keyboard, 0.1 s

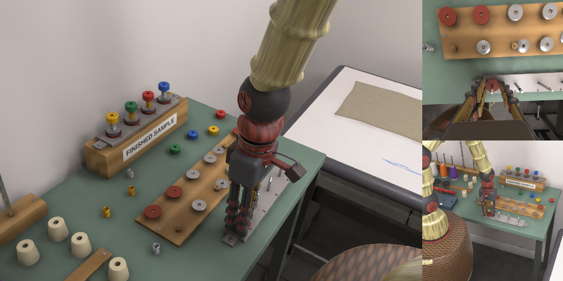R 106 593 534, 0 100 0, 55 1 84, 34. Camera 623, 4 60 80, 100 -7 0

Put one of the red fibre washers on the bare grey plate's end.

> x6
